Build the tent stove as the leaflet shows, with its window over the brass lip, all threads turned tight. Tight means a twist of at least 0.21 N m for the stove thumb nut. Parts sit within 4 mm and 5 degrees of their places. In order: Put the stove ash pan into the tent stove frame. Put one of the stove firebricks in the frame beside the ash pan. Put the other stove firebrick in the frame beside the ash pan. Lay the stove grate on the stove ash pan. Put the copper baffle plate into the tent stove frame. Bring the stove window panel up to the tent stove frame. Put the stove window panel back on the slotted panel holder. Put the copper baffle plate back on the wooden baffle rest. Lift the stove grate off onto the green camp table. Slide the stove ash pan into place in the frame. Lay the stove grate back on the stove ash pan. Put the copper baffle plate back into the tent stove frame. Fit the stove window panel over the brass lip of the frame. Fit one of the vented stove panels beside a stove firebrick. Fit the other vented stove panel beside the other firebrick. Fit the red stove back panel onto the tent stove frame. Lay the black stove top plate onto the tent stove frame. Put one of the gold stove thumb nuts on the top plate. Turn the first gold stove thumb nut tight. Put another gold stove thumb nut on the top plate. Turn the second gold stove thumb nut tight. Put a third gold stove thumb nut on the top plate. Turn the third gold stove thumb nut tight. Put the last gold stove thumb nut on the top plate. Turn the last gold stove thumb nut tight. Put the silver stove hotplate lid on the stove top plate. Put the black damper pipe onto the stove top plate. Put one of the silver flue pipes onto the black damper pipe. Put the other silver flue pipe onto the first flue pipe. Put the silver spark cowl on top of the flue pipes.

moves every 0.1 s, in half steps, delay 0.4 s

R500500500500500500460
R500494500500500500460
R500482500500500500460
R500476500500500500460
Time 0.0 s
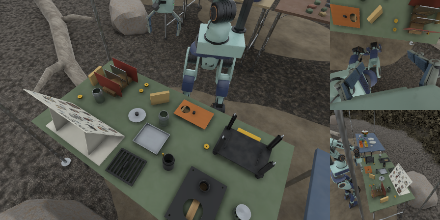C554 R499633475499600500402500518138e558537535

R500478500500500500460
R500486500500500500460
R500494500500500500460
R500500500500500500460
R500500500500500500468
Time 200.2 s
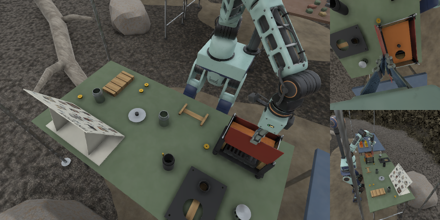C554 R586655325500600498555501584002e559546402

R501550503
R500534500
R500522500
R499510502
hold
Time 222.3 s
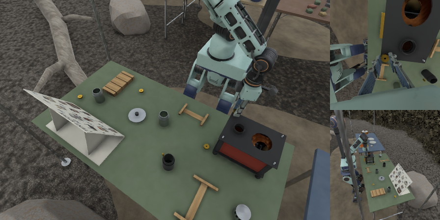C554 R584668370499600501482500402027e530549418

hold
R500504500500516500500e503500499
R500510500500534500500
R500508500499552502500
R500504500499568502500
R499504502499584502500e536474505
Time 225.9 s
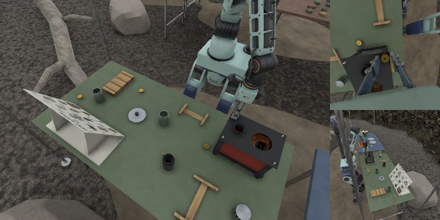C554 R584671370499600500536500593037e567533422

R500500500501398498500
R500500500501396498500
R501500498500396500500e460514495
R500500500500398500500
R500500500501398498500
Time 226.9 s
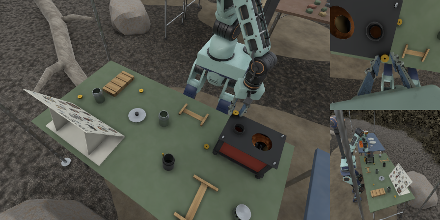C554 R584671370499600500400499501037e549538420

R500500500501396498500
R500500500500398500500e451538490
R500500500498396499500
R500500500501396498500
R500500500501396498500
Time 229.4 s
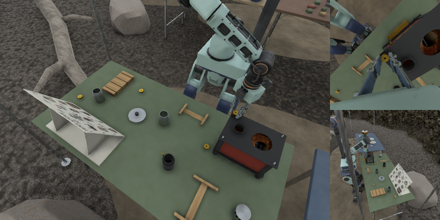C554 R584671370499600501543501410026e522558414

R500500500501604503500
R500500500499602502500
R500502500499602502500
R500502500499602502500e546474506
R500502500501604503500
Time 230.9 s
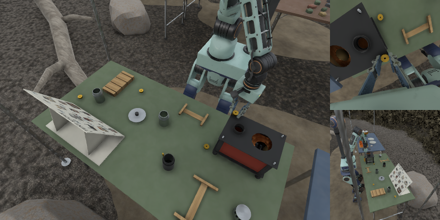C554 R585671370500600500436499577026e557535421

R497502501501600503500
R497502501501586503500e517498502
R499502502501566503500
R499502502499538502500
hold
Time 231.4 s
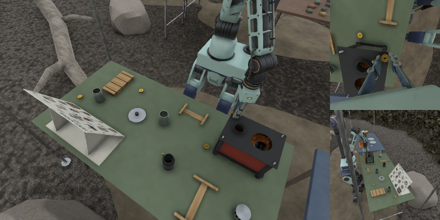C554 R585671370500600500527500596026e565533422

hold
hold
R497502501502494501510
R497502501502488501500
R500500500500474500500
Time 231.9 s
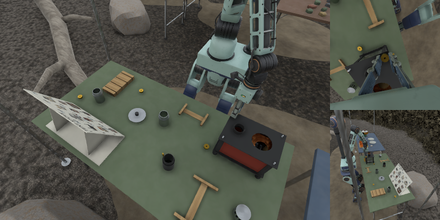C554 R585671370499600500563501577026e569532423

R502498501500458500500
R500500500501432498500
R501500498501408498500e471504494
R500500500501398498500
R500500500501396498500
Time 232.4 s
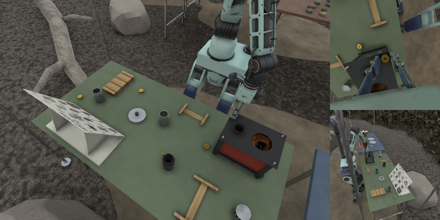C554 R584671370499600500551500586036e568532422

R500500500501398498500
R501500498499396497500
R500500500499396497500e463512497
R500500500501396498500
R500500500500396500500
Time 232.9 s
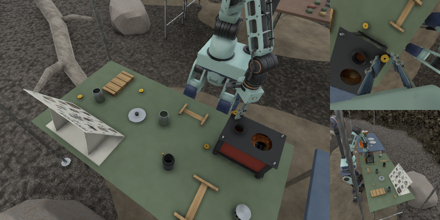C554 R584671370499600501468499595036e562534421

R500500500500396500500e458516494
R500500500501396498500
R498500499501398498500
R500500500501396498500
R502500501501396498500e450528492
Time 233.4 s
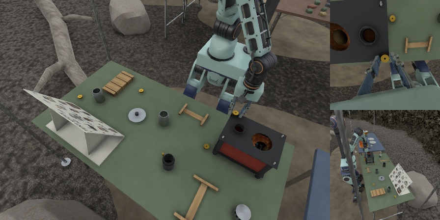C554 R584671370499600500404499527036e553536420

R500500500501398498500
R500500500500398500500e450534492
R500500500500398500500
R500500500501396498500
R500500500501396498500
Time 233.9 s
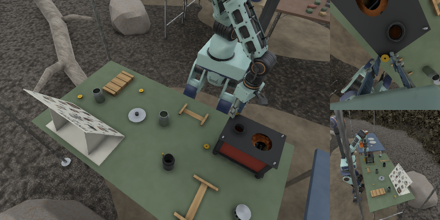C554 R584671370499600501424500435036e540542418

R500500500500398500500e456540489
R500500500500398500500
R500500500501400498500
R500500500501414498500
R500500500500432500500
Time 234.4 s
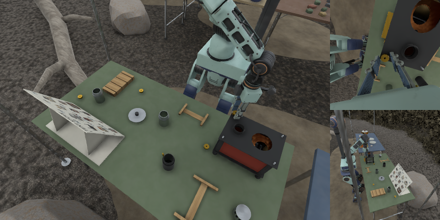C554 R584671370499600501510501401036e528552416

R500500500500462500500
hold
hold
hold
R500500500500500500477
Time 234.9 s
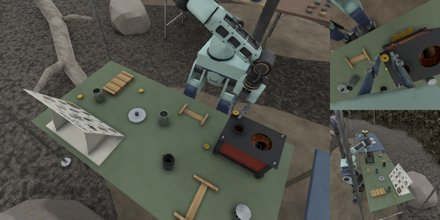C554 R584671370499600501577501436036e520562413

hold
hold
hold
hold
hold
R500500500500514500500e499500502
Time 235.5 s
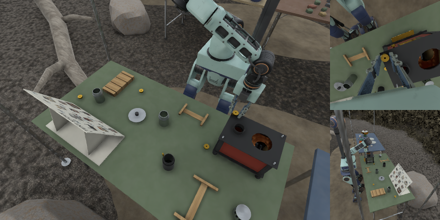C554 R584671370499600501578501437027e519562413

R500502500500536500500
R500502500500560500500
R500502500499586502500e528466508
R502502501499600502500
R502502501499604502500
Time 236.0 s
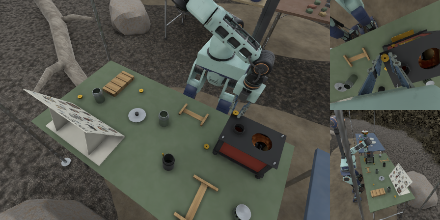C554 R584671370499600501575501434026e519562413

R502502501499606502500e543458509
R500502500499602502500
R500502500500602500500
R500502500500606500500
R500502500501606503500e549468505
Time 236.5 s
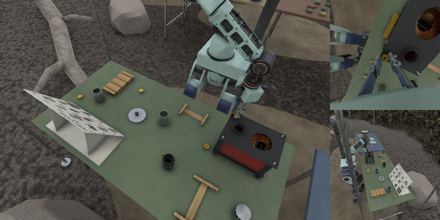C554 R584671370499600500507500400026e527553416

R500502500501604503500
R500502500499604502500
R500502500499604502500e546474506
R500502500499604502500
R500502500501606503500
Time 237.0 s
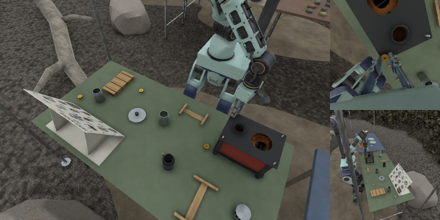C554 R584671370499600500422500438026e539543418

R500502500501606503500e543484504
R500502500500604504500
R500502500500602504500
R500502500501604503500e532490503
R500502500501604503500
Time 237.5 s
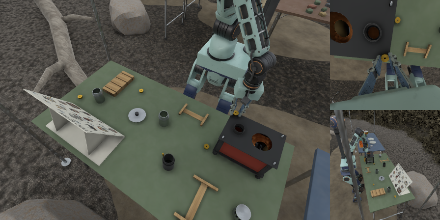C554 R584671370500600500404500529025e551537420

R500502500501604503500
R500502500501604503500
R497502501501606503500e524496501
R499502502501594503500
R499502502501578503500
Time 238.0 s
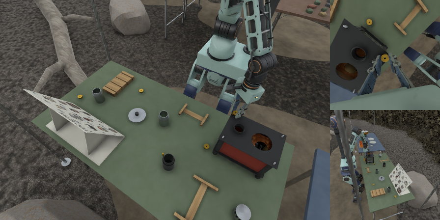C554 R585671370500600500471500596025e561534421

R499502502501554503500
hold
hold
R499502502500500500500
hold
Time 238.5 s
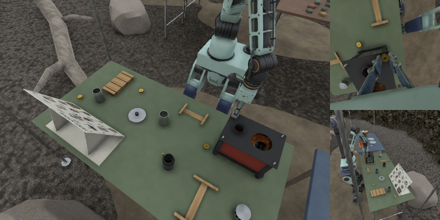C554 R585671370500600500556500583025e568532422

hold
R499502502500494500512
R499502502500488500500
R500500500500474500500
R501500498500458500500
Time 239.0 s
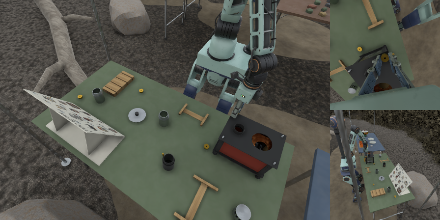C554 R585671370499600500564500576025e569532423

R501500498500430500500
R500500500500408500500e473504495
R500500500501398498500
R498500499501396498500
R500500500501396498500
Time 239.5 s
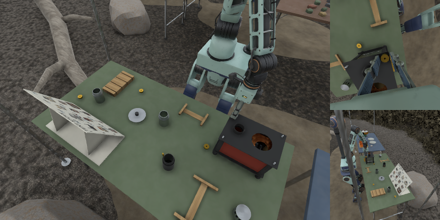C554 R584671370499600500549500587037e568532422

R500500500501396498500
R500500500501398498500e463512497
R500500500501396498500
R500500500499394497500
R500500500499396497500e458516494
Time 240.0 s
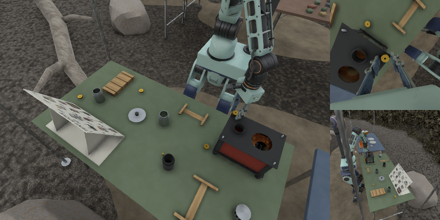C554 R584671370499600500460499592037e561534421

R500500500500396500500
R500500500500396500500e455522492
R500500500501396498500
R500500500501398498500
R500500500500398500500e451530490
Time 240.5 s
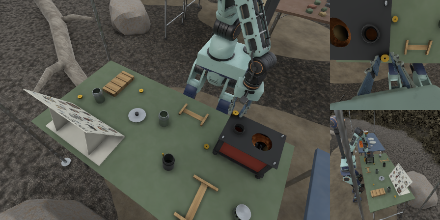C554 R584671370499600500402499519037e550537420

R500500500500396500500
R500500500501396498500
R500500500501396498500
R500500500500398500500e455540490
R500500500500398500500
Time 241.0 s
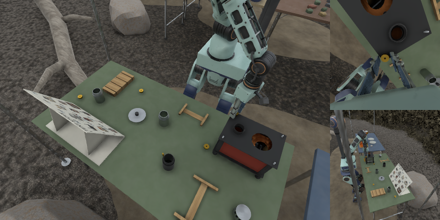C554 R584671370499600500429499430037e538544418

R500500500501396498500
R500500500501398498500
R500500500500414500500e471536491
R500500500500432500500
R500500500500462500500
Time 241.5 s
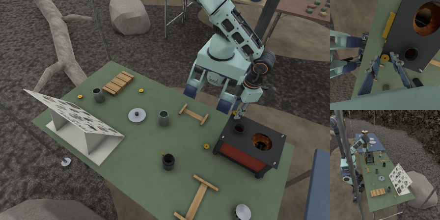C554 R584671370499600500517500401037e526554415

hold
hold
R500500500500500500477
hold
hold
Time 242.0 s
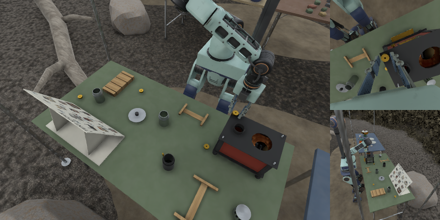C554 R584671370499600500576501436037e519563413

hold
hold
hold
R500500500500504500500
R500500500500524500500
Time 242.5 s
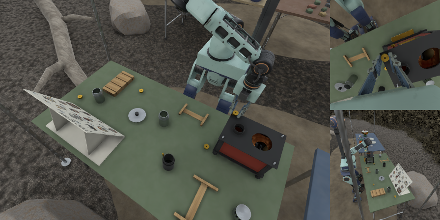C554 R584671370499600500577501436025e519563413

R500500500500548500500
R500500500500574500500e521472507
R500502500500594500500
R502502501499602502500e537460508
R502502501499602502500
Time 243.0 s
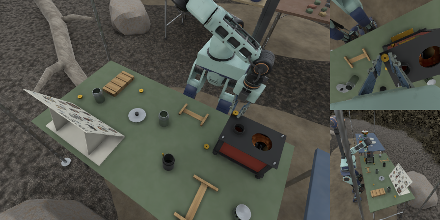C554 R584671370499600500572501431025e519562413

R502502501500604500500
R502502501502604501500e544462507
R500502500501604503500
R500502500501604503500e546468506
R500502500499604502500
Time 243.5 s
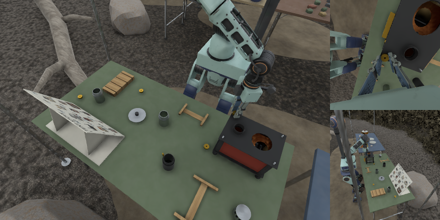C554 R584671370499600500497500400025e528552416

R500502500499604502500
R501502498499604502500
R500502500499604502500e545478505
R500502500499604502500
R500502500501604503500
